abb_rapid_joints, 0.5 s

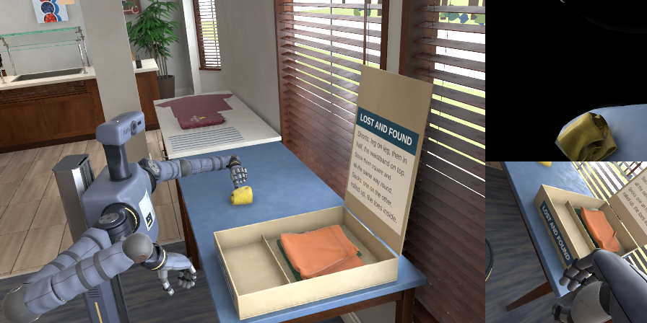R joints 95 118 -71 130 126 -79 -37, 274 -382 178, 0 0 -100, 61 79 0, 26, tips 15 26 124, 21 67 125, 4 68 125, -12 67 122, -28 70 109. L joints 35 65 -30 40 153 -113 -103, 430 494 55, 13 -75 -65, -11 64 -76, 84, tips 15 3 124, 21 -97 125, 4 -96 125, -12 -97 122, -27 -96 107. Torso joints 573. Base. Camera 525 -1356 938, -3 93 -38, 100 0 -9
T_ROB_R: MoveAbsJ [94.5,117.8,-71.2,130.0,125.8,-78.8,-37.0], vmax, fine, tool0;
T_ROB_R: g_MoveTo 26.2;
T_ROB_R: Set_thumb [15.0,26.2,124.2];
T_ROB_R: Set_index [20.8,67.4,125.4];
T_ROB_R: Set_middle [3.5,67.6,125.1];
T_ROB_R: Set_ring [-12.1,67.4,121.8];
T_ROB_R: Set_little [-27.8,69.7,109.1];
T_ROB_L: MoveAbsJ [34.7,65.4,-29.7,40.4,153.1,-113.5,-102.6], vmax, fine, tool0;
T_ROB_L: g_MoveTo 84.4;
T_ROB_L: Set_thumb [15.2,2.8,124.1];
T_ROB_L: Set_index [21.2,-96.7,125.5];
T_ROB_L: Set_middle [3.8,-96.5,125.2];
T_ROB_L: Set_ring [-12.2,-96.6,121.6];
T_ROB_L: Set_little [-27.2,-95.7,106.7];
Set_torso [572.9];
Set_base [0.0,0.0,0.0];

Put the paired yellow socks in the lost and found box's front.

T_ROB_R: g_MoveTo 26.3;
T_ROB_R: Set_thumb [14.9,25.7,124.2];
T_ROB_R: Set_index [20.8,67.5,125.4];
T_ROB_R: Set_middle [3.6,68.2,124.9];
T_ROB_R: Set_ring [-12.1,67.6,121.8];
T_ROB_R: Set_little [-27.8,69.8,109.2];
T_ROB_L: MoveAbsJ [33.9,67.6,-29.5,44.0,152.2,-111.2,-102.1], vmax, fine, tool0;
T_ROB_L: g_MoveTo 84.5;
T_ROB_L: Set_thumb [15.3,3.4,124.0];
T_ROB_L: Set_index [20.6,-96.9,125.4];
T_ROB_L: Set_middle [3.7,-96.6,125.1];
T_ROB_L: Set_ring [-12.2,-96.9,121.5];
T_ROB_L: Set_little [-27.3,-96.9,106.6];
